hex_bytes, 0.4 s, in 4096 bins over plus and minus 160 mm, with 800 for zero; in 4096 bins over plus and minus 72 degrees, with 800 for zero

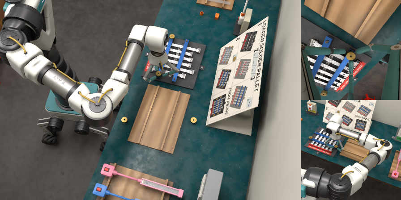R -9 1245 759, 0 100 0, -96 1 28, 34, tips 0 -24 167, 20 11 167, -20 12 168. Base. Camera 1253, -3 89 46, 100 4 0

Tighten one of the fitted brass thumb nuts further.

7F07FD810800800800CD0800800800800800800800800800800800800
